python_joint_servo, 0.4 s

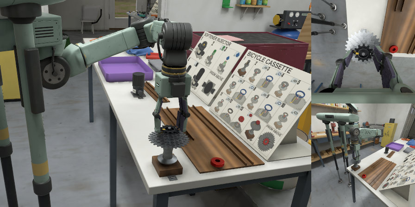R joints 11 106 76 114 -110 -96 -11, 366 -401 944, 0 0 -100, 89 -45 0, 58. Torso joints 618. Base. Camera -237 -908 1322, 68 63 -37, 70 -72 5
arm.servo_j([0.192, 1.844, 1.331, 1.985, -1.919, -1.677, -0.194])
arm.gripper.move(0.058)
torso.move(0.618)
base.move(0.000, 0.000, 0.000)

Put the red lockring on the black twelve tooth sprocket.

arm.servo_j([0.205, 1.901, 1.331, 1.860, -1.957, -1.699, -0.282])
arm.gripper.move(0.053)
